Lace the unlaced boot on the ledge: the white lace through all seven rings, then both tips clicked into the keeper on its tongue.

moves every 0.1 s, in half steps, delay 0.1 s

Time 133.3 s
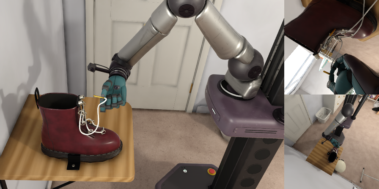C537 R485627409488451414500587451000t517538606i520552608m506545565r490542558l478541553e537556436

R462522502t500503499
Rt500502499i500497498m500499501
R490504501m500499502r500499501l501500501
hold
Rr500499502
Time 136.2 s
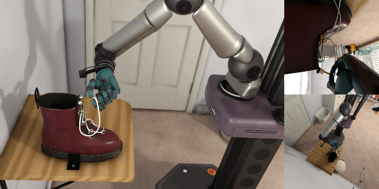C537 R478627408469471409555573458000t517537606i519552608m506544567r490541560l479541554e536556441

hold
hold
hold
R500500502
R498502502
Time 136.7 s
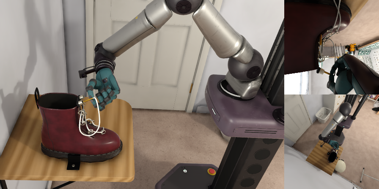C537 R478627408469471409555573458000t517537606i519552608m506544567r490541560l479541554e536556441

R496502502
R496502502
R496502500
R496502500
R494504500
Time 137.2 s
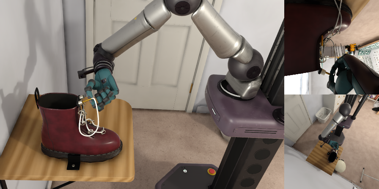C537 R477628408469471409555573458000t517537606i519552608m506544567r490541560l479541554e536557441

R494504500
R496502502
R498500502
hold
hold
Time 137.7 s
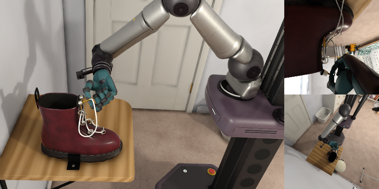C537 R476629408469471409555573458000t517537606i519552608m506544567r490541560l479541554e535558441

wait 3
Rm500500501l501500501
Rt501501499i500500499m500500502r500500501
Rt500497500i499506500r500499503l500500502
Rt501494502i499510500m500500502r500498504l500500503
Rt500493501i499510500m500500502
